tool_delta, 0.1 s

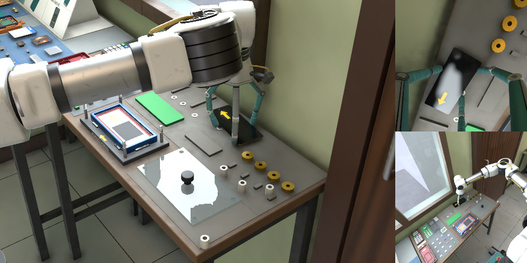R 94 770 1065, 2 100 1, -88 2 -48, 87, tips 0 -55 200, 40 25 199, -41 25 199. Base. Camera 782, 0 59 81, 100 -1 0

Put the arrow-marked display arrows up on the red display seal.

R500500501500500500485t500506500i496496500m504495500 B500500500
